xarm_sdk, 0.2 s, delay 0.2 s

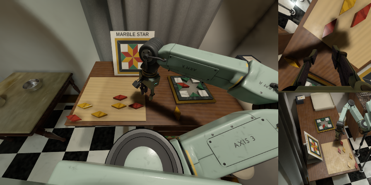R 540 -8 895, 0 -1 -100, 72 69 0, 45. Base. Camera 231 8 1303, 61 6 -79, 10 -100 0
arm.set_servo_cartesian([540.3, -7.8, 894.9, -179.7, 0.6, 133.6])
arm.set_gripper_position(316)
base.move(0.0, 0.0, 0.0)

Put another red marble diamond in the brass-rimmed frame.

arm.set_servo_cartesian([505.5, 51.1, 881.3, -180.2, 0.3, 119.2])
base.move(-0.1, 0.0, 0.0)
